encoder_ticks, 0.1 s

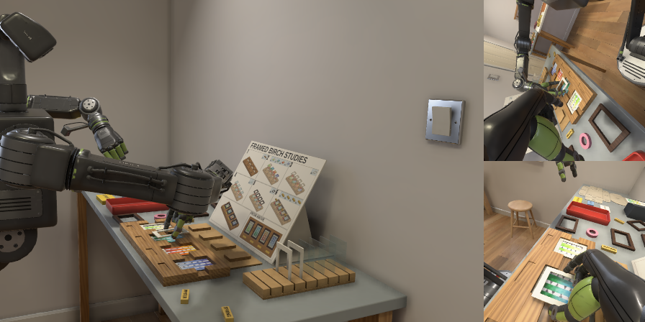R joints 77 16 -87 75 118 -68 -31, 410 57 41, -43 -3 -90, -1 100 -3, 41, tips 15 9 125, 15 84 126, 6 44 69, -10 41 61, -22 40 55. L joints 56 109 -52 126 136 -58 -93, 318 334 171, 44 -3 -90, 8 100 1, 64, tips 15 7 124, 15 -100 125, 6 -44 75, -10 -40 66, -22 -39 59. Torso joints 344. Base. Camera 19 -1223 461, 42 89 -16, 91 -42 3
2929,2226,1059,2905,3392,1269,1700,41,15,9,125,15,84,126,6,44,69,-10,41,61,-22,40,55,2684,3291,1455,3485,3591,1384,986,64,15,7,124,15,-100,125,6,-44,75,-10,-40,66,-22,-39,59,344,0,0,2048

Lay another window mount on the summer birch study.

2926,2222,1055,2915,3383,1278,1705,26,15,12,125,16,81,126,6,44,69,-10,42,61,-21,40,55,2684,3291,1455,3484,3591,1384,986,63,15,7,124,15,-100,125,6,-44,75,-10,-40,67,-21,-39,59,344,0,0,2048
